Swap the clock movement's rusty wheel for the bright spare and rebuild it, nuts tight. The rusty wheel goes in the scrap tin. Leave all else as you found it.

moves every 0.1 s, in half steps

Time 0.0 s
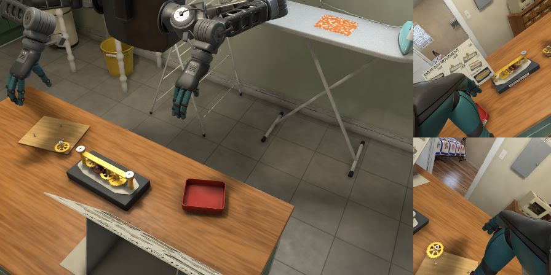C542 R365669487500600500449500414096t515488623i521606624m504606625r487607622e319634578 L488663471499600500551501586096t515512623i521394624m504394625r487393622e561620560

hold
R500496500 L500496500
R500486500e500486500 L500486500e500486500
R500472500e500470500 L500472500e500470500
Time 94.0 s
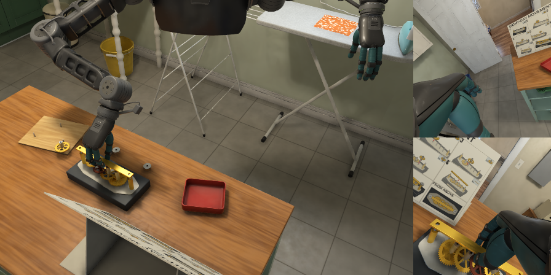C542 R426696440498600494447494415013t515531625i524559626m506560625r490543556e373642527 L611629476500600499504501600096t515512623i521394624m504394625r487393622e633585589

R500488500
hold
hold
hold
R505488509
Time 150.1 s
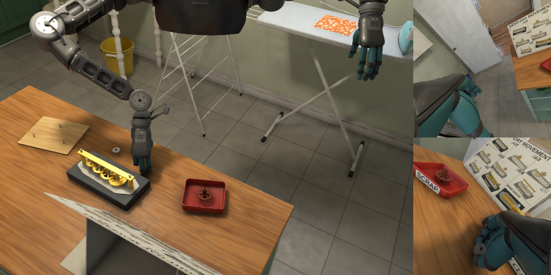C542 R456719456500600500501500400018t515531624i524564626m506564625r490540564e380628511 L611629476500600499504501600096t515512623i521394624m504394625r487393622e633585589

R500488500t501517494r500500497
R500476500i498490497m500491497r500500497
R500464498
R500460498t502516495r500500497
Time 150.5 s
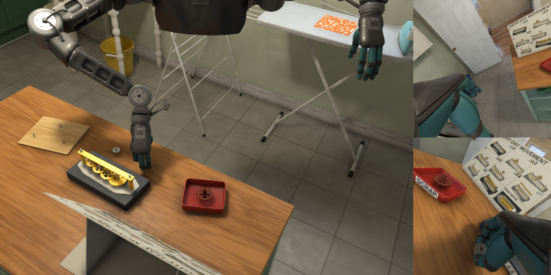C542 R456714456500600500501500400018t515531624i524564625m506563625r490540560e379626512 L611629476500600499504501600096t515512623i521394624m504394625r487393622e633585589

R500464500
R500474500502500500500t502517495r500501497
R500486500
R500494500
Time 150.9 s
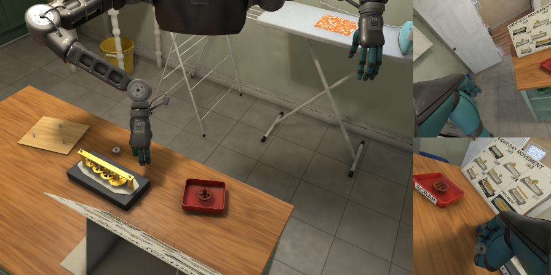C542 R456710456500600501501501400018t515531624i523563625m506563625r490541557e378624512 L611629476500600499504501600096t515512623i521394624m504394625r487393622e633585589

Rr500501499
hold
R500496500
R500482500r499501499
R498466498
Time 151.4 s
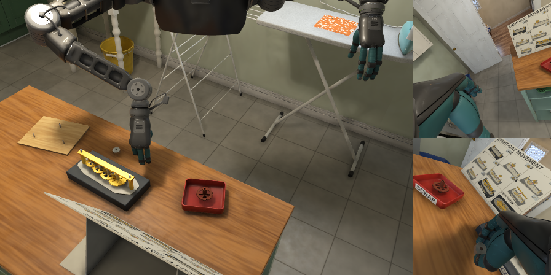C542 R456708456500600500501500400018t515531624i523563625m506563625r490542556e377623512 L611629476500600499504501600096t515512623i521394624m504394625r487393622e633585589

R497448494500496500500
R495438487500492500500e489462507
R491436471500484500500
R486442450500474500500
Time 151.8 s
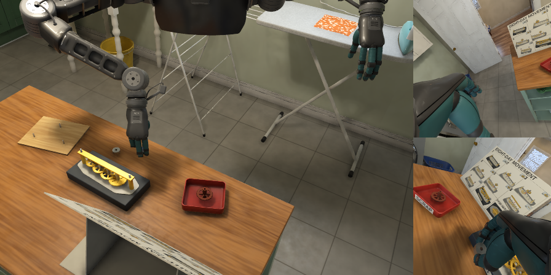C542 R455696453500600500507500400018t515531624i523563625m506563625r489543556e375616514 L611629476500600499504501600096t515512623i521394624m504394625r487393622e633585589

R478456429500460500500
R474472414500452498500
R474484412498452498500
R476488418498456498500
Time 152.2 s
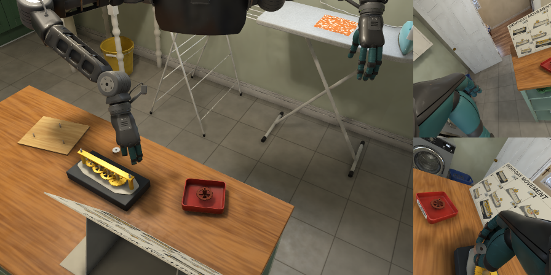C542 R450690437501600501537500407018t515531624i523563625m506563625r489543556e375611514 L611629476500600499504501600096t515512623i521394624m504394625r487393622e633585589

R482492435498464498500
R487494456498476500500
R494498479498488500500
hold
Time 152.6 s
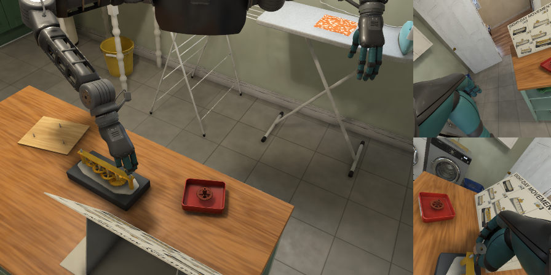C542 R447689427502600500554499416018t515531624i523563625m506563625r489543556e377609511 L611629476500600499504501600096t515512623i521394624m504394625r487393622e633585589

hold
hold
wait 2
R500502502
hold
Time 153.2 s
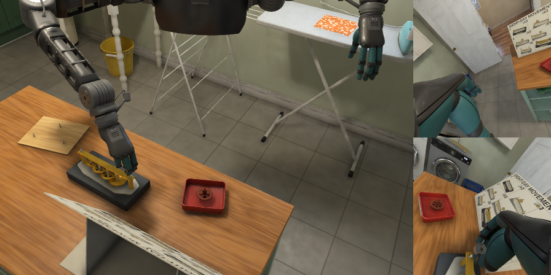C542 R447689427502600500554499416018t515531624i523563625m506563625r489543556e377609511 L611629476500600499504501600096t515512623i521394624m504394625r487393622e633585589

hold
hold
R500516500
R502530500e509506491
R502534500
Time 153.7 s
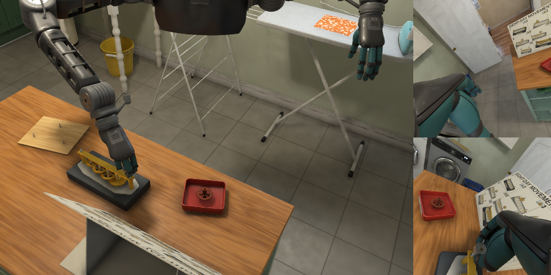C542 R447692428502600500553499415018t515531624i523563625m506563625r489543556e378610511 L611629476500600499504501600096t515512623i521394624m504394625r487393622e633585589

R502524498
R500522500
R500518500
hold
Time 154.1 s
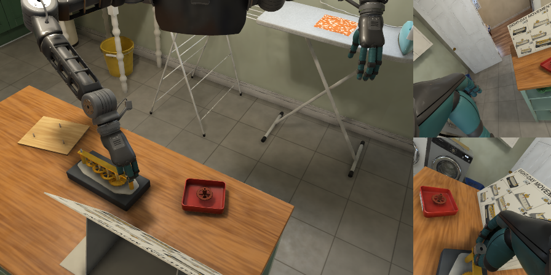C542 R447697427502600500554499416018t515531624i523563625m506563625r489543556e379612510 L611629476500600499504501600096t515512623i521394624m504394625r487393622e633585589

R500504500t503517494
hold
hold
R502502502502524502500e498516502 Le500500500
R502502500504548502500
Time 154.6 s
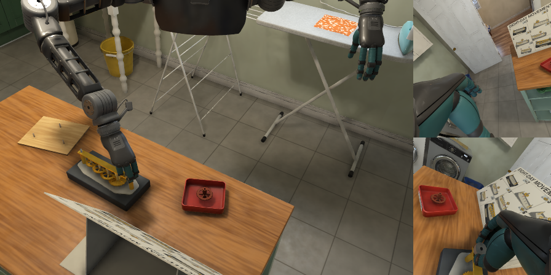C542 R447697427501600500549500413018t515531624i523563625m506563625r489543556e379613510 L611629476500600499504501600096t515512623i521394624m504394625r487393622e633585589

R502502500502570502500
R502502500500582502500e520514482
R502502500500594502500
R502502500500602500500
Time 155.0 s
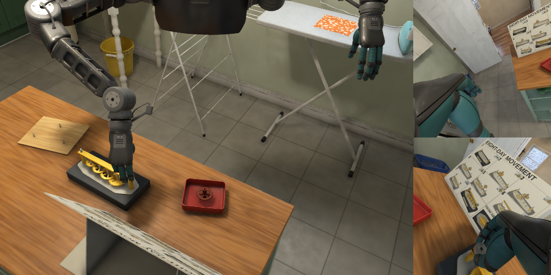C542 R447697427500600501496501400018t515530624i523563625m506563625r489543556e382617507 L611629476500600499504501600096t515512623i521394624m504394625r487393622e633584589

R502502498500608500500e564518451
R502500498500610502500
R500500498500612502500
R502500500500612502500
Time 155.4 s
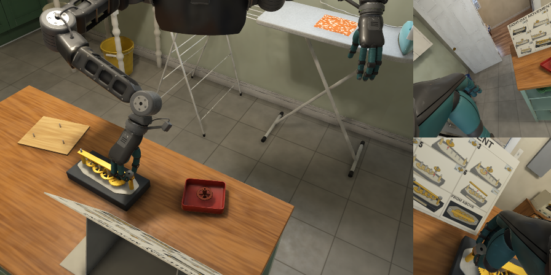C542 R447697427501600500427501431018t515530624i523562625m506563625r489543556e396621497 L611629476500600500504500600096t515512623i521394624m504394625r487393622e633585589

R502500498502612502500
R502500498502612500500t504519495m499493498
R500502500502610500500e590520473
R500502500502610500500e592498475
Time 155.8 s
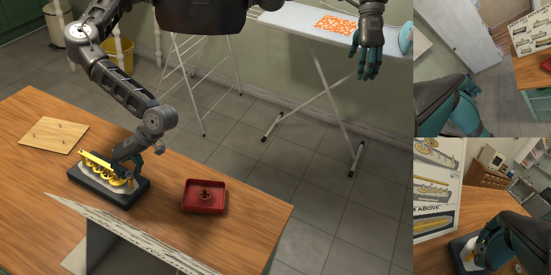C542 R448697427501600500400501503018t515530624i523563625m505563625r489543556e414626491 L611629476500600500504500600096t515512623i521394624m504394625r487393622e633585589

R500500498500612500500e591492479
R500500498500612500500
R500500498500604500500
R500500498500588500500
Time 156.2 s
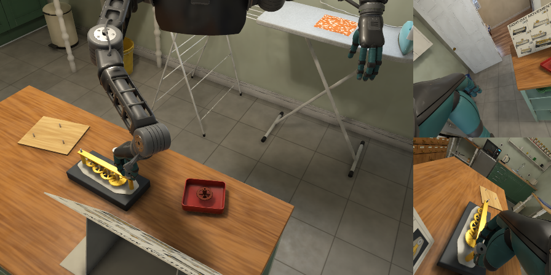C542 R448697427501600500430500572018t515531624i523563625m505563625r489543556e432627488 L611629476500600500504500600096t515512623i521394624m504394625r487393622e633585589

R500502498500568500500t502512497i499494498m500495498
R500502500500540500500t501503499i500498499m500498499
Rt500498500i500501500m500501500
Rt500496500i500503500m500503500
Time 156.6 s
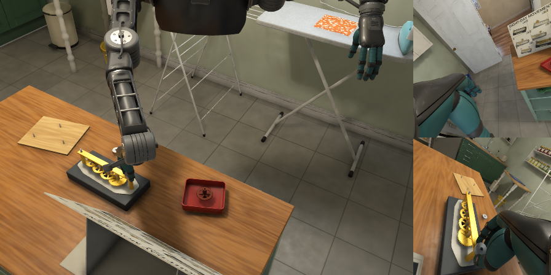C542 R447697427500600500457500590020t514529624i524564625m505564625r489543556e441629488 L611629476500600499504501600096t515512623i521394624m504394625r487393622e633585589

R502500498500500500500t500495500i500505500m500505500r500500501
R502500498t501495500i500505500m501506500r500498505
Ri500503500m501503500r501497506
Rr501498506
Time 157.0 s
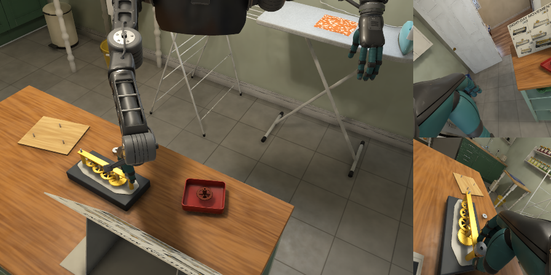C542 R448697427500600500457500590031t515524624i524570625m506570625r490541560e443629488 L611629476500600499504501600096t515512623i521394624m504394625r487393622e633585589

Rr500500505
Rr500500504
hold
R500498500
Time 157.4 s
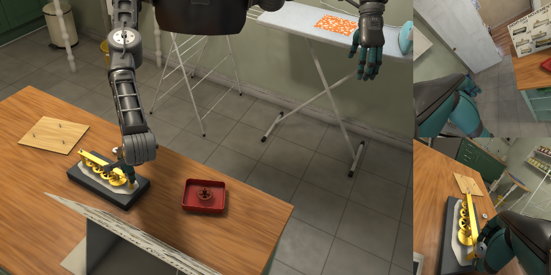C542 R448697427500600500457500590032t515523624i524570625m506570625r490540565e443629488 L611629476500600499504501600096t515512623i521394624m504394625r487393622e633585589

hold
hold
hold
R500500500500478500500
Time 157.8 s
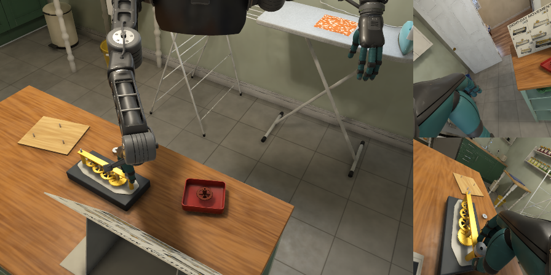C542 R448697427500600500456500590032t515523624i524570625m506570625r490540566e443629488 L611629476500600499504501600096t515512623i521394624m504394625r487393622e633585589

R500500500500454500500
R498500502500436500500
R500500502500418500500
R502500500500398500500
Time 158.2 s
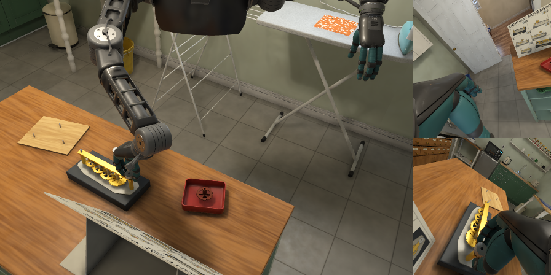C542 R448697427500600500417500556032t515523624i524570625m506570625r490540566e429626488 L611629476500600499504501600096t515512623i521394624m504394625r487393622e633585589

R500502502500384500500
R500500502500380500500
R500500502500378500500
R502500502500378500500
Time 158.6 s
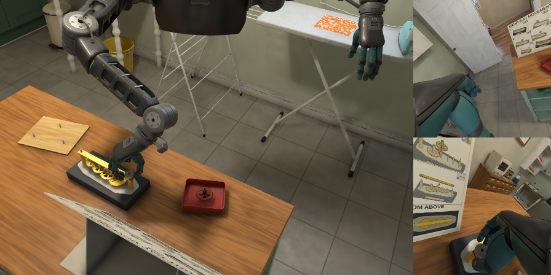C542 R448697427500600500404500474032t515523624i524570625m506570625r490540566e412619490 L611629476499600499504501600096t515512623i521394624m504394625r487393622e633585589

R500502502500376500500
R500500502500376500500
R500500502500378498500
R500500502500378498500
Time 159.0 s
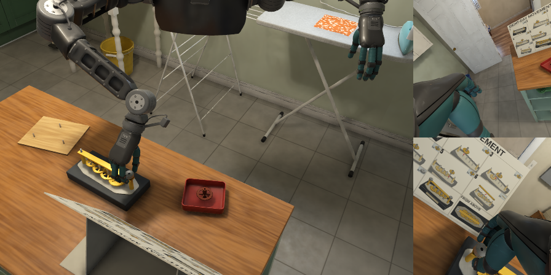C542 R448697427500600500459500409032t515523624i524570625m506570625r490540566e393612498 L611629476499600499504501600096t515512623i521394624m504394625r487393622e633585589

R500500500500384498500
R498498500500392498500t500501500i500499500m500498500
R498498498500408498500t500505500i500496500m500495500
R498500498500424498500i500496500m500495500e493470507
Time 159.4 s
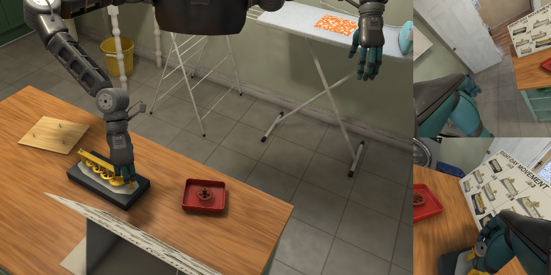C542 R447698428500600501530501405026t515526624i524567625m506567626r490540566e382609507 L611629476499600499504501600096t515512623i521394624m504394625r487393622e633585589

R500500496500438498500t500504500i500496500m500495500e511454495
R500498496498460498500t500504500i500501500m500499500
R498498498t500504500i500501500e506484497
R498500500500514500500t500505499i500497500m500497499
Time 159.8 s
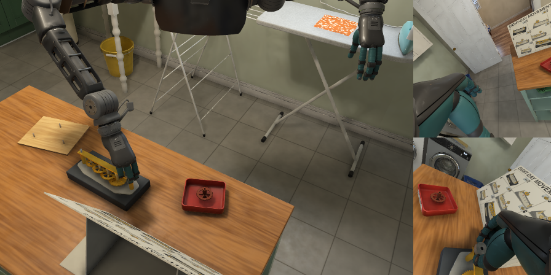C542 R447697427500600500551500414022t516530625i524567625m506566626r490540566e383602506 L611629476500600499504501600096t515512623i521394624m504394625r487393622e633585589

R500500498502538500500t500508498i499494499m500493498r500500497
R502500500502552500500t500506498i499495499m500494498
R502500500500570500500t501508498m500495498r500500497
R500500500498586502500t502510497i500496499m500494498r500500497
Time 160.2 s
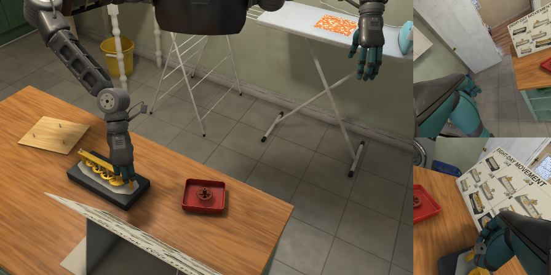C542 R447698427500600501511501401019t515530624i523564625m506563625r490540562e384605505 L611629476500600499504501600096t515512623i521394624m504394625r487393622e633585589

R502500498498602500500t502512496i500495498m500493497e542516467
R502500498500612500500t502513496i499494498m500492497r500500497
R502498498500620500500t502515495i499494498r500501497
R502498498500624502500t502517495
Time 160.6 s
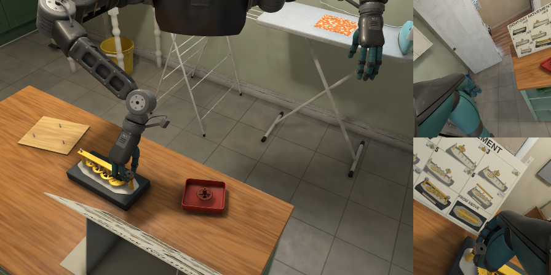C542 R447698427501600500436501423018t515530624i524563625m507563625r490541558e395609497 L611629476500600500504501600096t515512623i521394624m504394625r487393622e633586589

R502500498502624502500r500501498
R502498496502624500500m499492497r500501498
R502498496502624500500
R500498498502624500500
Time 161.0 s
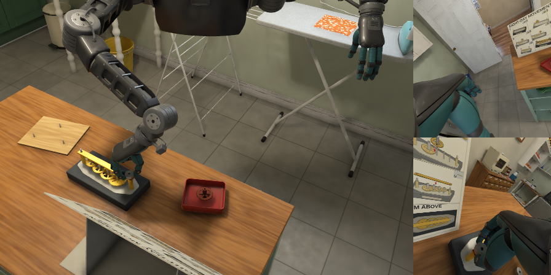C542 R448698427500600500400500500018t514530624i524563625m506563625r490542556e413617490 L611629476500600500504500600096t515512623i521394624m504394625r487393622e633586589

R500498498500624500500t504516495r500501499
R500500498500622500500
R500500498502614500500
R500498498502598500500
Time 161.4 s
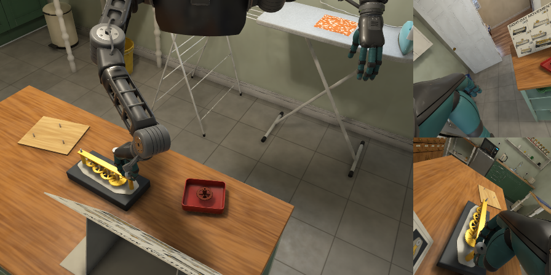C542 R448698427500600501432500574018t515531624i524564625m506563625r490543555e431626487 L611629476500600500504500600096t515512623i521394624m504394625r487393622e633586589

R500498498500574500500t502510497i499496499m500495498
R500498498500540500500t500501500i500499500m500499500
R500500498500514500500t499498500i500501500m500502500
Rt500496500i500503500m500504500
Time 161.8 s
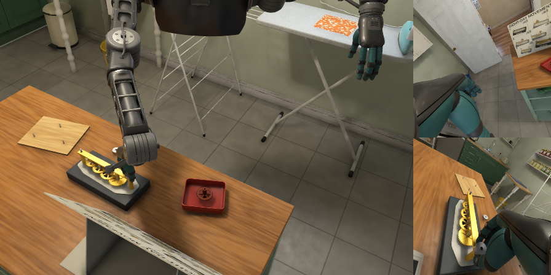C542 R448698427500600501454499589022t515529624i524565625m506565626r490543555e442629488 L611629476500600499504501600096t515512623i521394624m504394625r487393622e633586589

Rt500496500i500504500m500504500
Rm500503500
Rt500498500i500501500m500503500r500499503
R500500500500490500500r500499505
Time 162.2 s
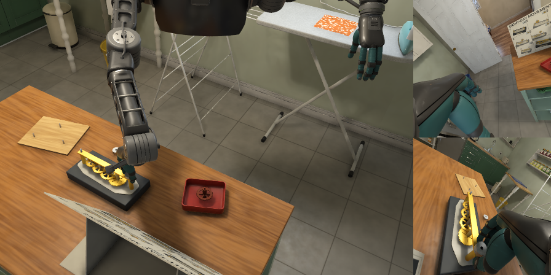C542 R448698427500600501453499588029t515525624i524569625m506569626r490542557e442629488 L611629476500600499504501600096t515512623i521394624m504394625r487393622e633586589

R498498500500464500500t500499500i500501500r500499505
R498498502498440500500r500499506
R500500502498414500500r500499505
R500500500500396500500t500499500r500499504
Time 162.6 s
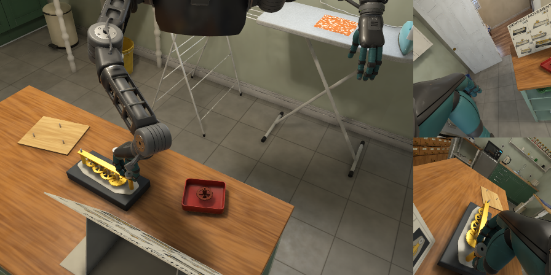C542 R448697427500600500417500556030t515525624i524570625m506570626r490541564e429625487 L611629476499600499504501600096t515512623i521394624m504394625r487393622e633586589

R502500500500384500500
R500500502500380500500r500500501
R500500504500378500500
R500500504500378500500
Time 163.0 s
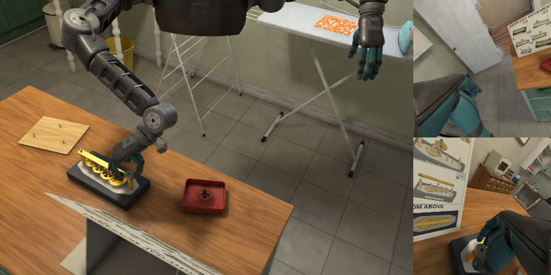C542 R447697427500600500403500474031t515524624i524570625m506570626r490540566e412616490 L611629476499600499504501600096t515512623i521394624m504394625r487393622e633586589

R502500502500380500500
R500500502502380500500
R500500502502378498500
R500500500500380498500e417476550
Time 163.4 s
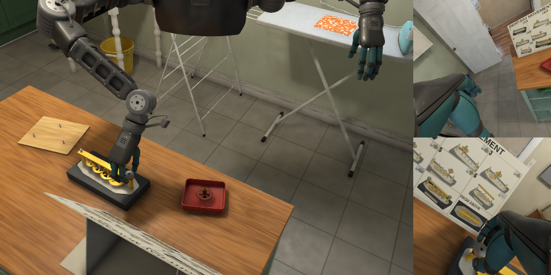C542 R447698427500600501457501410031t515524624i524570625m506570626r490540566e394609498 L611629476499600499504501600096t515512623i521394624m504394625r487393622e633586589

R500500500500386498500 Le500494500
R500500500500394498500e451476538
R498502500500408498500t500504500i500496500m501494499
R498496498498426498500
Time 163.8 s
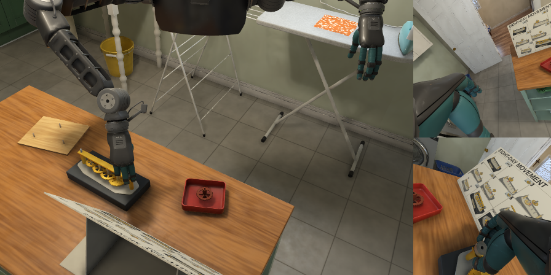C542 R447698428499600501527501404027t515526624i524568625m506567625r490540566e384605505 L611629476500600499504501600096t515512623i521394624m504394625r487393622e633585589

R498498496500440498500i500496500m500495500e506468499
R498498496500458498500t500503500i500496500m500501500
R498498496498478498500t500503500i499500500m500501500
R500502502500508500500t500499500i499500500m500499500e491516505
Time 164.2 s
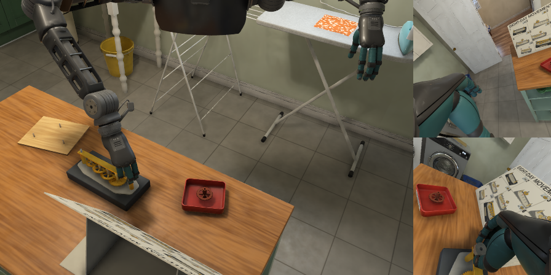C542 R447697427500600500550500414023t515528624i524565625m506566625r490540566e385600505 L611629476500600499504501600096t515512623i521394624m504394625r487393622e633585589

R500502502502536500500t501505499i499497499m500495499r500500499e489528505
R502500500502556500500t501507498i500495499r500500497
R500500500500574500500
R500500500498588500500t501507498i499496499m500495498r500500497
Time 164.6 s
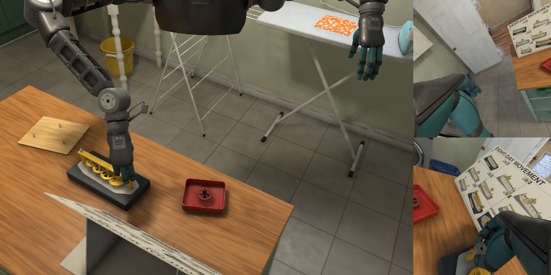C542 R447698427501600501509501400020t515530624i524564625m507565625r490540563e384606505 L611629476500600499504501600096t515512623i521394624m504394625r487393622e633585589

R500500498498602500500t501509498i499495499m499494498r500500497e545516465
R500500498500614502500t501511497i499494498m499493497
R500500498500620502500t501513496i499493498r500500497
R502500498500622502500t501515495
